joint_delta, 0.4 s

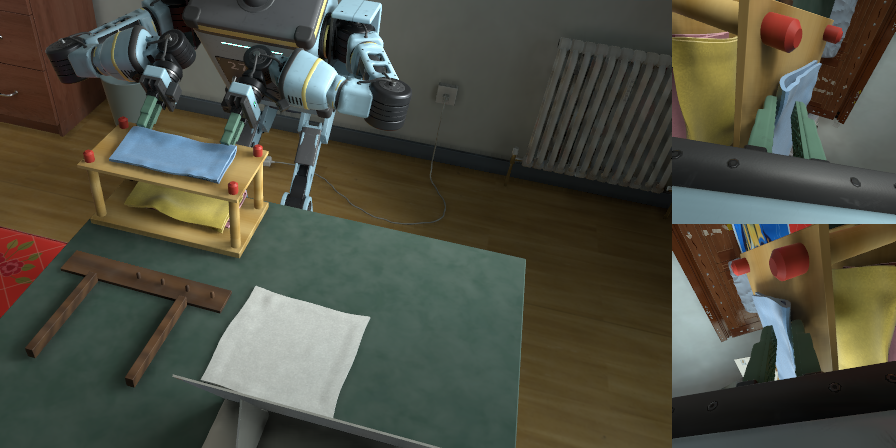R joints 114 33 -71 131 28 -103 -11, 560 -113 191, 87 0 -48, -48 0 -87, 17. L joints 127 32 -84 129 34 -97 -1, 556 86 189, 87 -4 -49, 49 -1 87, 17. Torso joints 261. Base. Camera 1657 583 981, -75 -16 -65, -27 96 7

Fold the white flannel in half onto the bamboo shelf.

R511490522530542450511500 L513495524531547461513500 B500500500
